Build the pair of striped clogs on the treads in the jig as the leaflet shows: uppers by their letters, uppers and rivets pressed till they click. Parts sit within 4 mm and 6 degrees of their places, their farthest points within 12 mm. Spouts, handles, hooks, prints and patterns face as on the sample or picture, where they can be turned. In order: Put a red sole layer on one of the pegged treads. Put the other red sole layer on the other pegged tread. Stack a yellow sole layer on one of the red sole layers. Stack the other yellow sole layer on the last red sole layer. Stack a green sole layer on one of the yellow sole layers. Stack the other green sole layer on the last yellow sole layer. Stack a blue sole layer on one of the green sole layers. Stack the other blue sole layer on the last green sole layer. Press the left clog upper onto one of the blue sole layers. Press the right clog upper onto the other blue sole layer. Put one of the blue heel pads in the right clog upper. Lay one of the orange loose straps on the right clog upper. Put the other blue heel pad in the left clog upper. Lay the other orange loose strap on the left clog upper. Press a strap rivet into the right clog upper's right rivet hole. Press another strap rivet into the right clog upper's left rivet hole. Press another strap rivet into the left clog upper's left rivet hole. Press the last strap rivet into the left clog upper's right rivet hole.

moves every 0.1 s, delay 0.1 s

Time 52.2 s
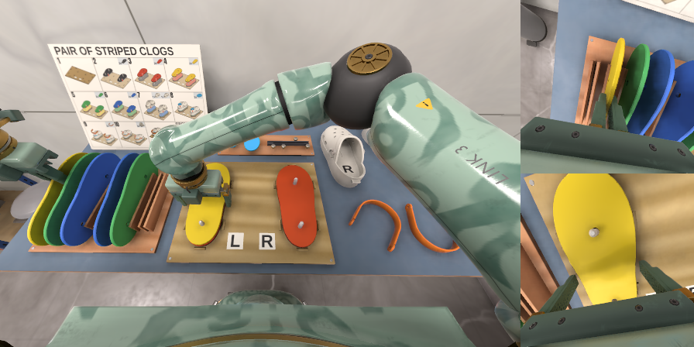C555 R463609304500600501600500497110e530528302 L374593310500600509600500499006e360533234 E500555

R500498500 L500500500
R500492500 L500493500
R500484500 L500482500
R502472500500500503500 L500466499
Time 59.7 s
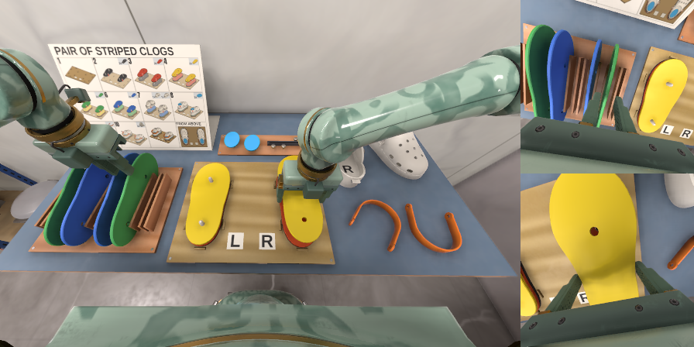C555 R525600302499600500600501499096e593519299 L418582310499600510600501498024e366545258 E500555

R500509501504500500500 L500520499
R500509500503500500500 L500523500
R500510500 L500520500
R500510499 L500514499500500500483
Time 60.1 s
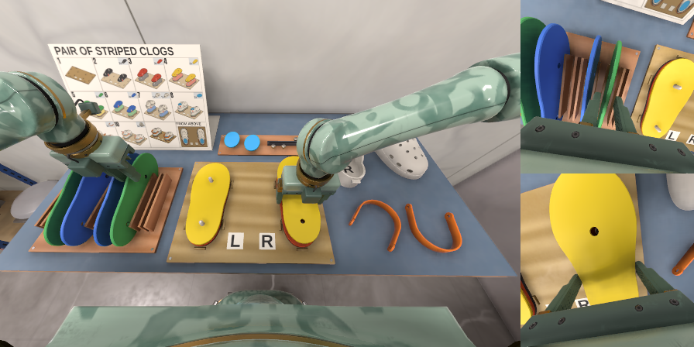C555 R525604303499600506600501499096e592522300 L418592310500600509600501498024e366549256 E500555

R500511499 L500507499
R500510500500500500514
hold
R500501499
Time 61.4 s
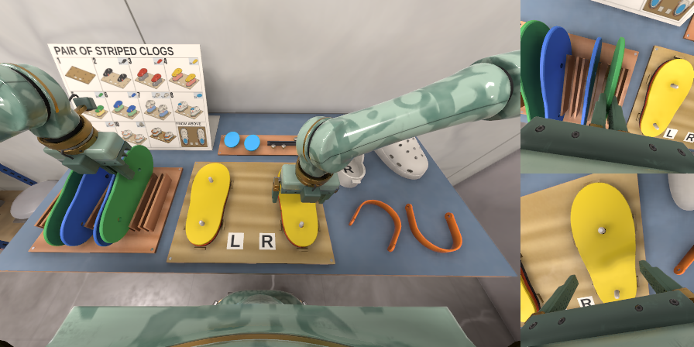C555 R522598303496600506600504500110e592518299 L418582309500600510600501498006e366544258 E500555

R461472501498500512500 L501451500499500499500
R455475502498500514500 L509460501499501494500
R454476502499499515500 L518471502499501489500e504497510
R454476501499499515500 L524486502498501485500e504507508
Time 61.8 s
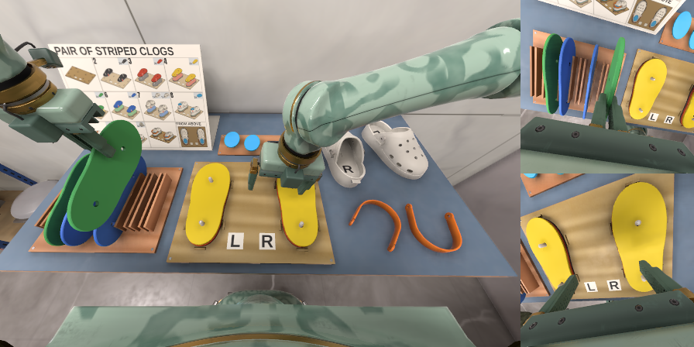C555 R504586303476597504597524500110e586516301 L422564310508599509600492498006e368539263 E500555

R454475501499500515500 L527499503498501483500e503511504
R454475502499500515500 L527506503498500483500
R454475502499499516500 L527507502499500483500
R457476502499499515500 L527507502499501483500
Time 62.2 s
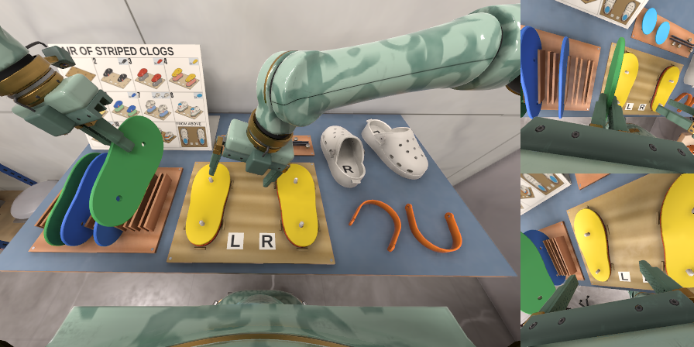C555 R483575304455590502590545500110e579518303 L434565311533594506594467498006e369544264 E500555

R461478502499500513500 L527507503498501482500
R471484501499500510500 L527506503498501482500
R482490500500500507500 L527506503499501483500
R492495500 L527506503499500483500
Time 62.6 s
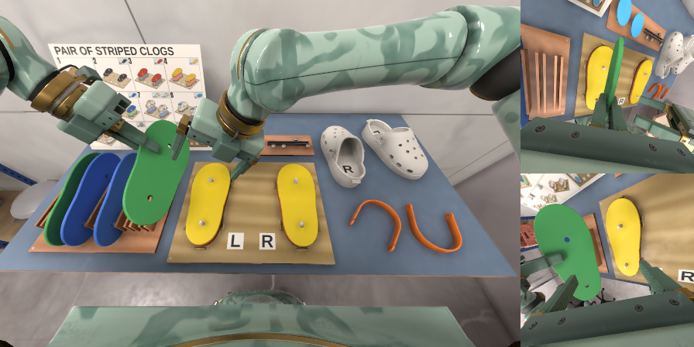C555 R470568305443582501582557500110e574520305 L446568313557582502582443497006e370552264 E500555

R498498500500500501500 L526505502499500482500e506524497
L525505502499501483500
L525505502498501484500
L521504502498500487500
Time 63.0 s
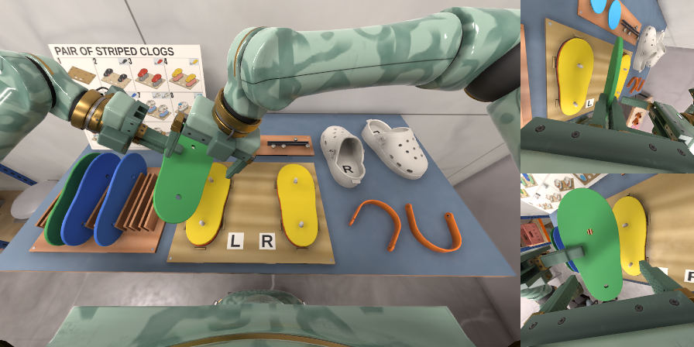C555 R470568305442582501582558500110e573520305 L456571314574567500567426498006e372560263 E500555

L514502502499500490500
L507500500
hold
hold
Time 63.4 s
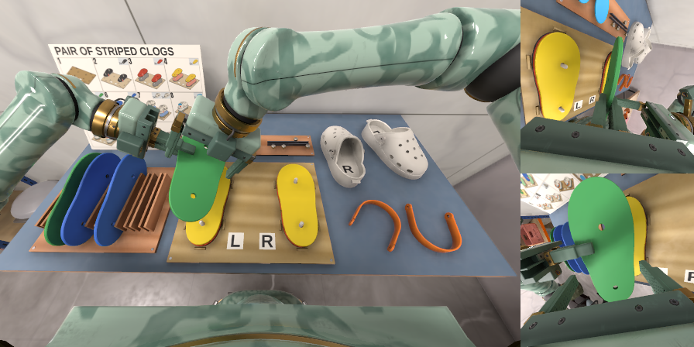C555 R470568305442582501582558500110e573520305 L462572315581558499558419499006e375566263 E500555

hold
R498504501499500500500 L500500500
R497509502
R495514502499500500500
R494515502498500500500
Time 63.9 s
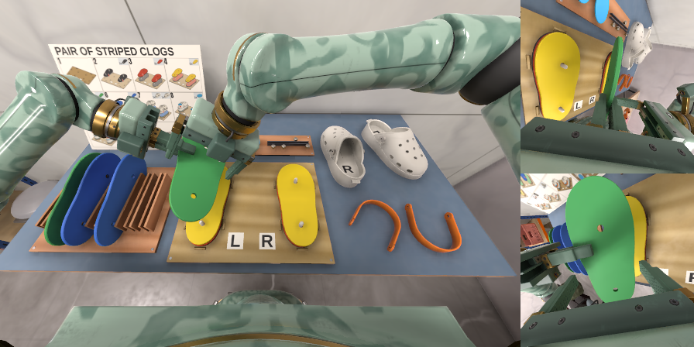C555 R469571306442582500582558500110e572523306 L462572315581558499558419499006e375566263 E500555

R494511501
R495507500
hold
hold
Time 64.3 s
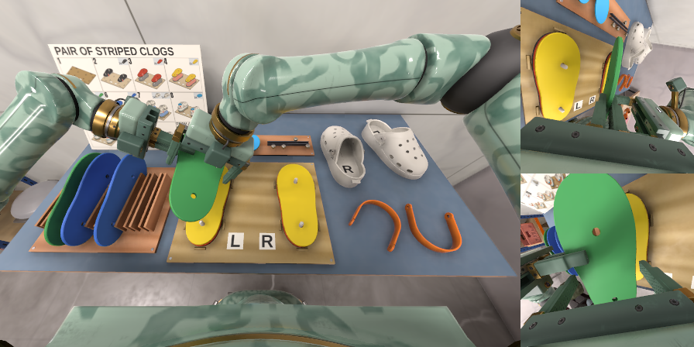C555 R466575306442582498582558499110e570526307 L462572315581558499558419499006e375566263 E500555

R501500499500500500487
hold
hold
R500499500
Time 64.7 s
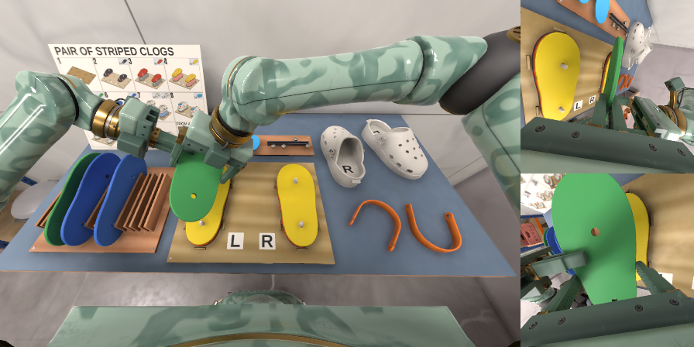C555 R466575306442582498582558499098e570526307 L462572315581558499558419499006e375566263 E500555

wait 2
L500499499500500499518
hold
L500500499
hold
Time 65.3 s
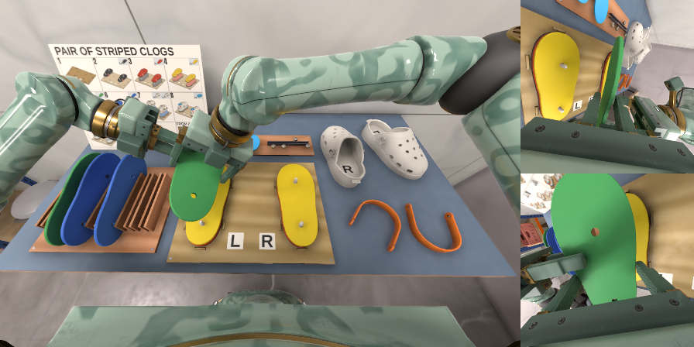C555 R466575307442582498582558499098e570526307 L462572315582557499557418499024e375566263 E500555

L499499499
L493494499
L485490500500500501500
L471487500501500504500
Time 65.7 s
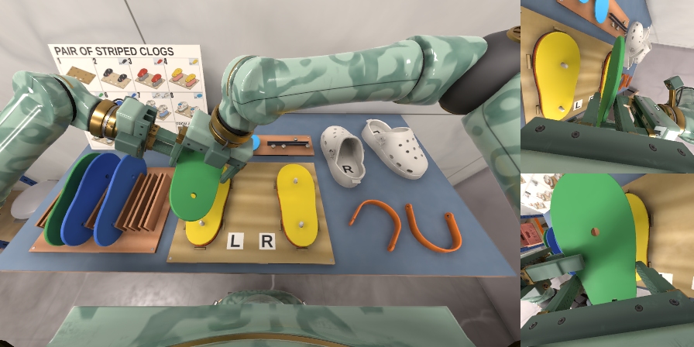C555 R466575307442582498582558499098e570526307 L459570315582557499557418499024e373564262 E500555

R500500499500500499500 L459487499501500507500
R499504498501500496500 L455497497501500511500
R497509498501500492500 L454508496502499516500
R496513497500500487500 L454512496502499519500
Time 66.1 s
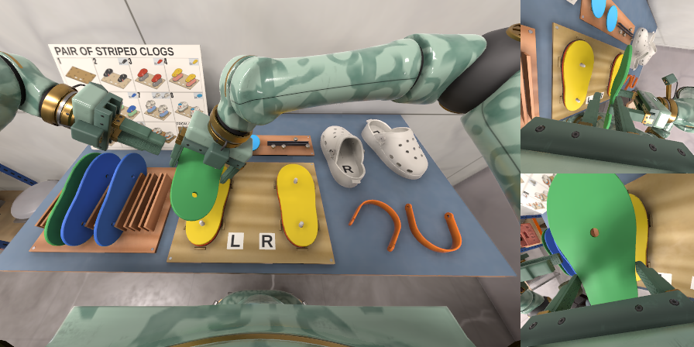C555 R466576306444583499583556499097e568525307 L444567314575566500566425498024e368556256 E500555

R496516496501500484500 L454513496502499519500
R495517496501500483500 L455513496501499519500
R495517496501500483500 L455512496501499519500
R496517496501500483500 L455511497502500519500
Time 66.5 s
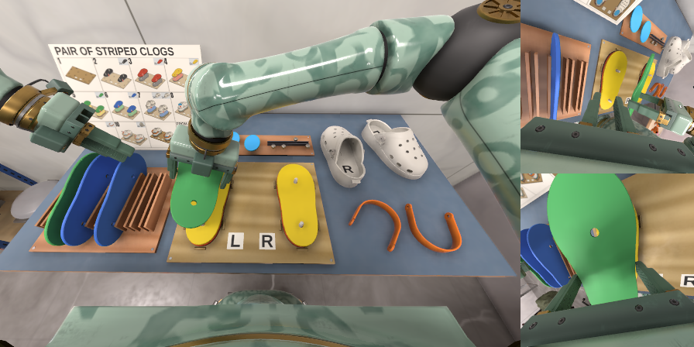C555 R464584305468595499595532499097e550519306 L422573313551586503586449498024e363545248 E500555

R496518496501500483500 L455512496502500519500
R497522497501500484500 L455511496502499519500
R499526498501500486500 L454511496502499519500
R501523499501500491500 L455510496502499518500
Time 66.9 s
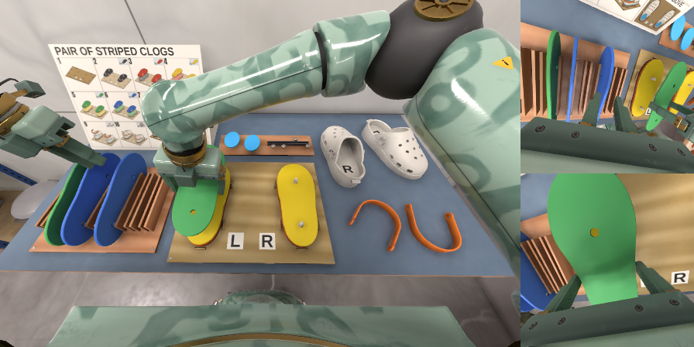C555 R462593304492600500600508499097e534520302 L401578311525597507597475497024e361539241 E500555

R501517499500500495500 L457509496502499517500
R501509499500500498500 L467507497501499514500
L478504498501499509500
L489501499501500505500
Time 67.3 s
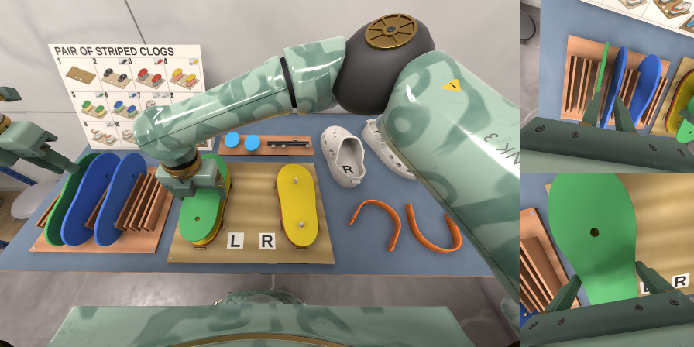C555 R463600304500600500600500499097e531522301 L385582310502600509600498498024e361534237 E500555

L498500499
hold
hold
R500503501502500500500 L500506500
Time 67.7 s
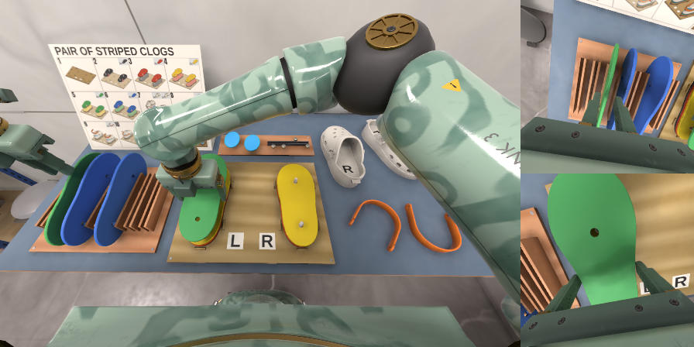C555 R463600303499600500600501499097e531522301 L383582310499600509600501498024e360534236 E500555

R501507501503501500500 L500513500
R501509500 L500519500
R501509501501501500500 L500522499
R501509500 L500519499
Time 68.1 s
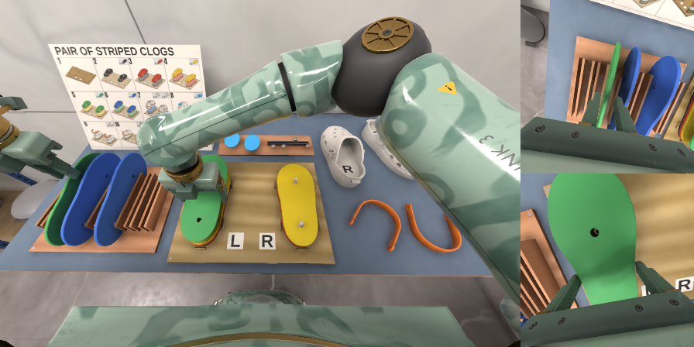C555 R463603304499600503600501498097e530524301 L383589310500600509600501498024e360534236 E500555

R500508500 L500514500500500500483
R500508500 L500507500
R500508500500500500513
hold
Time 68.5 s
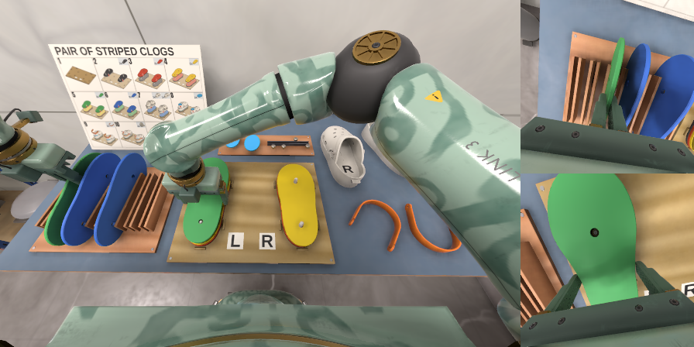C555 R463607304500600503600501498097e530525302 L383594310500600509600500498006e360535236 E500555

hold
hold
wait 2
L501498499
R500493499 L501492500
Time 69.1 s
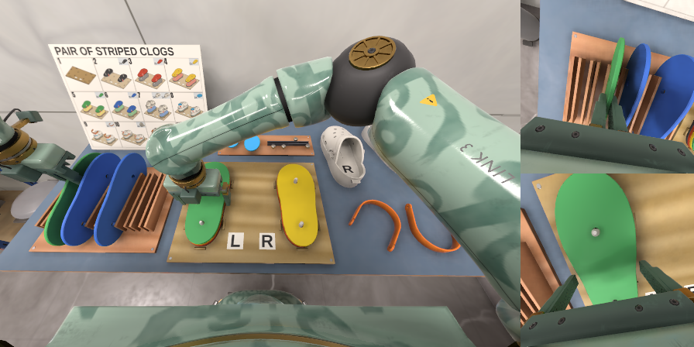C555 R463608304500600503600500498110e530526301 L383594310500600509600501498006e360535236 E500555

R501484499500500501500 L500482500
R502473500500500503500 L500467500
R503464500500500507500 L500455499
R505464500500499511500 L501449500
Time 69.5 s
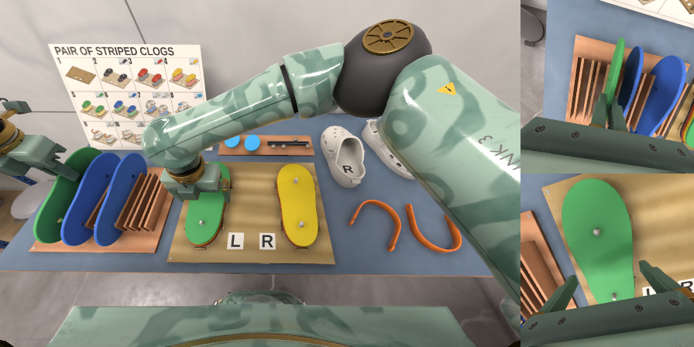C555 R463601304497600503600503498110e532522302 L383586310500600509600501498006e361534236 E500555

R506469501499499514500 L504450500499500499500
R506472501499499516500 L518460501499500494500
R506473501499499516500 L533473502499500489500
R507473500499499516500 L544489503498501485500
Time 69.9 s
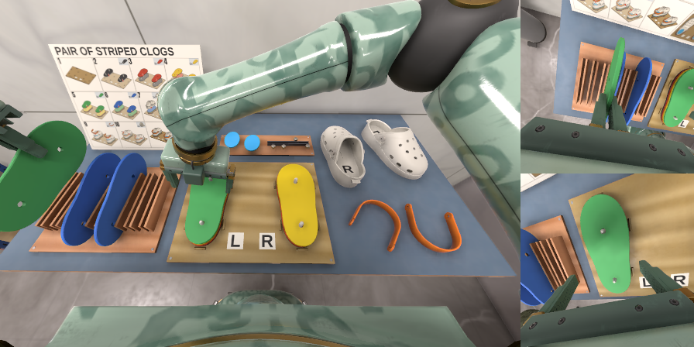C555 R466585305474596503597526499110e552516305 L388564310506599509600494498006e362539244 E500555

R507472500499499516500 L550502503498501483500
R506472501499500516500 L552507503498501482500e505517514
R506473501499500516500e535512500 L552508502498501482500e506520514
R505479500499499512500 L552508502498501482500e507521514
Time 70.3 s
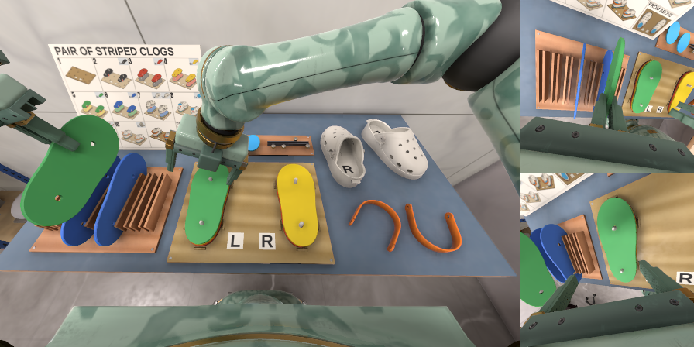C555 R469573305451587502587549500110e569519306 L409565312531595506595469497006e364546251 E500555

R504486500499499508500 L552507503498501482500e508523513
R501492500 L550506503498501481500e510525513
R500498500500500501500 L550506502499501481500e513529513
R500500500 L551506503499500481500
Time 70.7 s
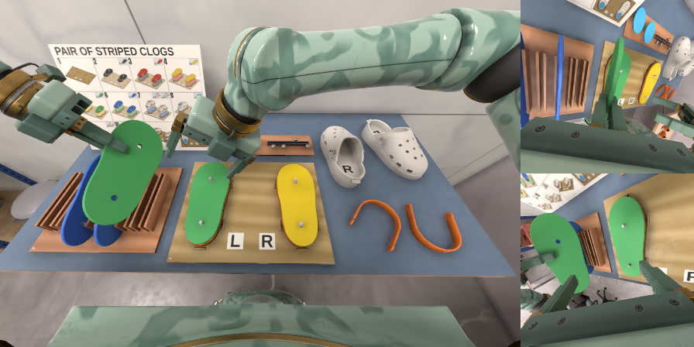C555 R470568305442582501582558500110e573521305 L429568313552585503585448497006e367553256 E500555

L551506503498500482500
L549505503499501483500
L545505502499501484500e523535510
L534504502499500487500
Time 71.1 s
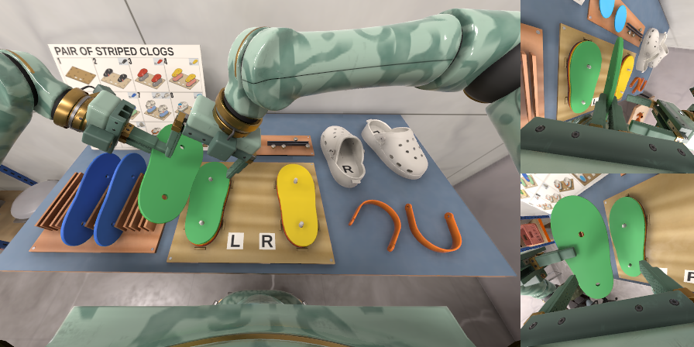C555 R470568305442582501582558500110e573521305 L451571314573568500568427498006e375567262 E500555

L522502501500500492500
L510501500500500496500
L503500499
hold
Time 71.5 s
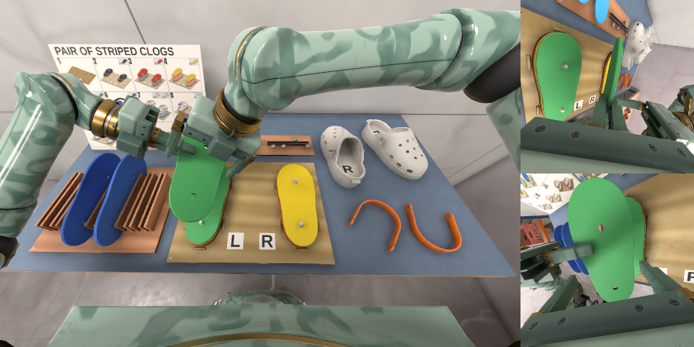C555 R470568305442582501582558500110e573521305 L462572315582558499558418499006e381576264 E500555

hold
R499504500500500501500 L500500500
R496509500
R494514501499501501500
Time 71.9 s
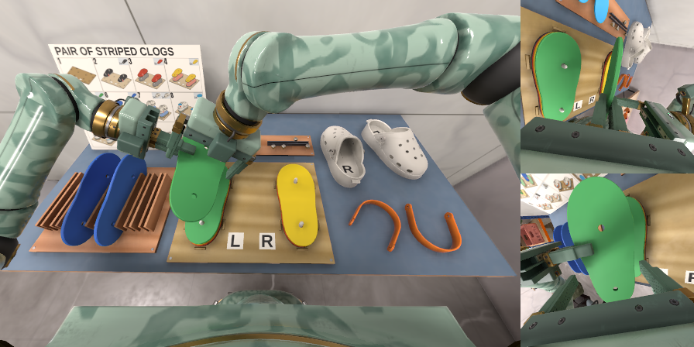C555 R469569305442581501581558500110e573521305 L462572315582558499558418499006e381576264 E500555

R493516502
R494512501
R496507499500500501500
R498503499
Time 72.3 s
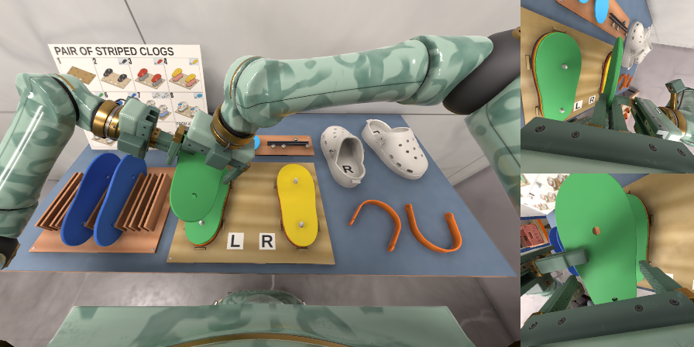C555 R467575306441581500581559499110e571526307 L462572315582558499558418499006e381576264 E500555

hold
hold
R500499500500500500487
hold
hold
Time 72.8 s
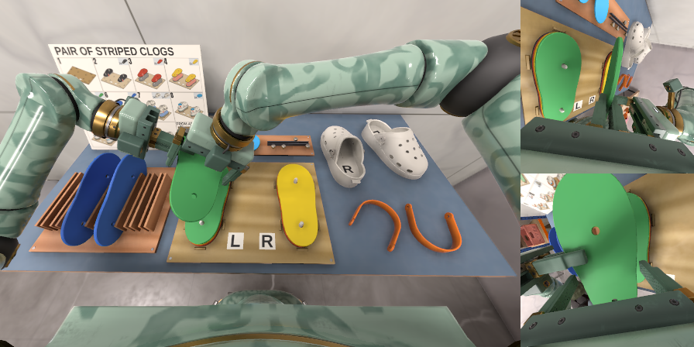C555 R466576306441580500580559499098e571527307 L461572315582558499558418499006e381576264 E500555

hold
hold
hold
L501500499500500500518
hold
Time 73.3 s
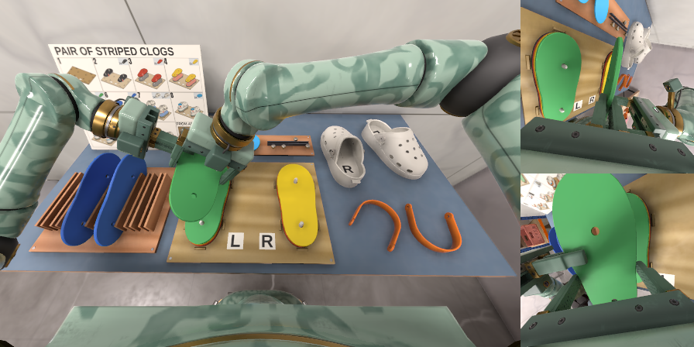C555 R466576306441580500580559499098e571527307 L461572315582558499558418499008e381576264 E500555

hold
hold
L499498500
L493494500
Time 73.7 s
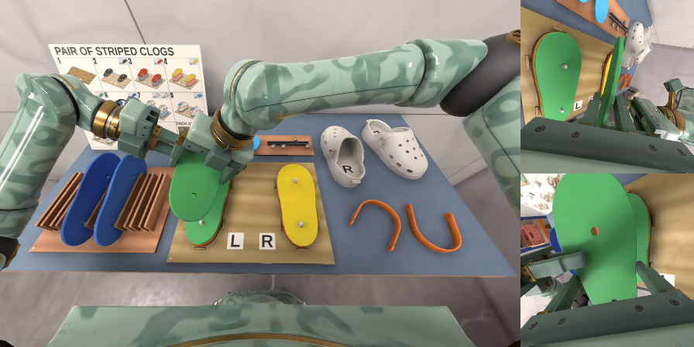C555 R466575306440580500580560499098e571527307 L462572315582558499558418499024e381576264 E500555

L485490500
L473487499501500503500
R502500499 L465487498501500507500e482477491
R509502499500500498500 L466496497501499512500e484477492
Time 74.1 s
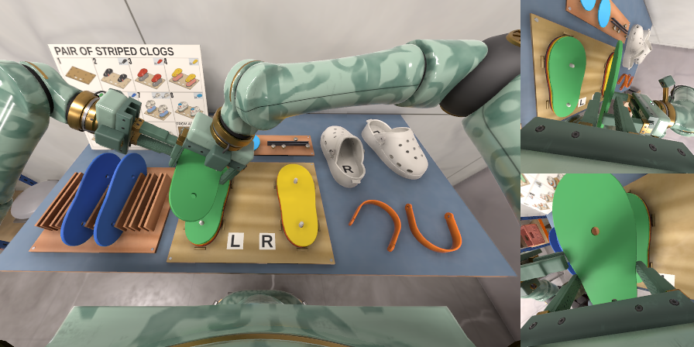C555 R467575306440580500580560499098e571527307 L451567315579562500562421498024e375568261 E500555

R518505498500500495500 L471507496501499516500e487480493
R532509497500500491500 L473512496502500518500
R545512497500500487500 L474512496502500518500
R552514495500500485500 L474512496502499518500
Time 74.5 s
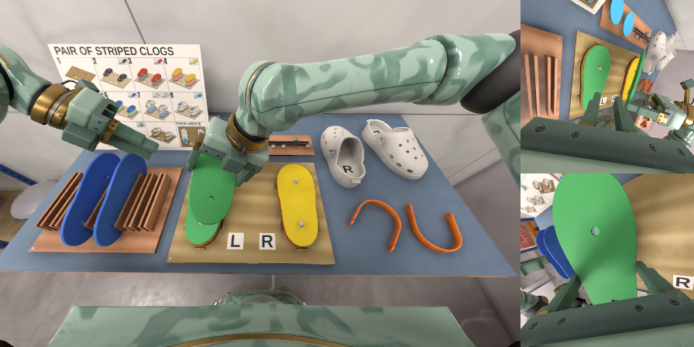C555 R480579305451587500587549499098e578523305 L438571313560580502580440497024e370559258 E500555

R554514495500499485500 L473512496502499519500
R555514496500499484500 L473511496502499519500
R556515496500500484500 L473511496502499518500
R556514495500500484500 L473511496501499518500
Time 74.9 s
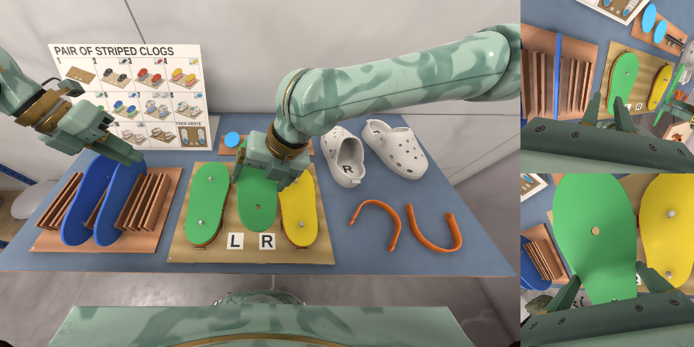C555 R504586303472596500596528499098e590519300 L426576312536593506593464497024e366553255 E500555

R554515496500500484500 L473510496501499518500
R545520497500500485500 L473510496502499518500
R534524497500499486500 L473509496502499518500
R519523498500499490500 L478508497501500514500
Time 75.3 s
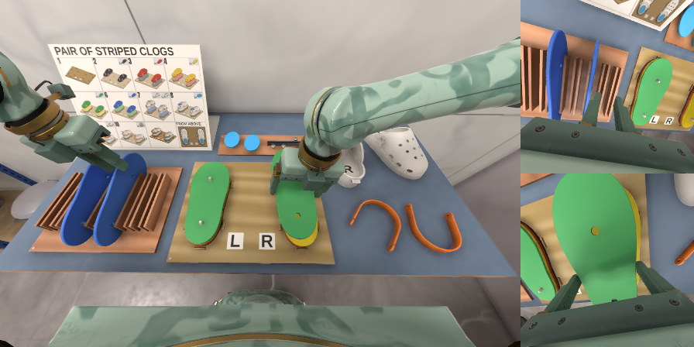C555 R523594302493600500600507500098e595517297 L414581310509599509600491498024e365549253 E500555

R506519499500500494500 L484506498501500510500
R501510500 L491503499501500506500
R500502500500500499500 L498500499
hold
